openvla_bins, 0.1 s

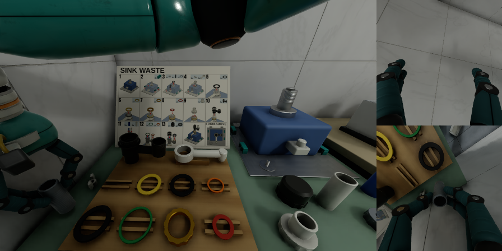R -247 114 228, -5 85 52, -53 42 -73, 18, tips 0 -18 145, 12 16 147, -12 17 146. L -145 -602 -193, -77 -22 60, 20 81 55, 126, tips 0 75 145, 12 -74 147, -12 -74 147. Base. Head -27 29. Camera 280, 0 -88 -48

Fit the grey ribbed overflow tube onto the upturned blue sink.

142 121 128 128 132 131 6 128 128 128 128 128 128 128 128 128 128 128 128 128 128 128 255 128 128 128 128 128 128 128 128 128 128 128 128 128 128
